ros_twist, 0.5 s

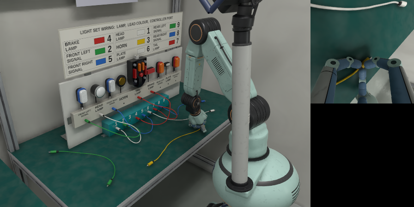R 266 -222 5, -5 -51 -86, -90 -35 26, 9, tips 0 -11 132, 12 7 130, -12 7 133. Base. Camera -292 937 774, 54 -71 -44, -79 -62 2

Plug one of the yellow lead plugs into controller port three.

twist: {linear: {x: 0.000, y: 0.000, z: 0.058}, angular: {x: 0.00, y: 0.00, z: 0.00}}
gripper: {position: 0.000}
thumb: {thumb_x: 0.000, thumb_y: 0.002, thumb_z: -0.001}
index: {index_x: -0.001, index_y: -0.001, index_z: 0.001}
middle: {middle_x: 0.001, middle_y: -0.002, middle_z: 0.000}
cmd_vel: {linear: {x: 0.000, y: 0.000}, angular: {z: 0.000}}
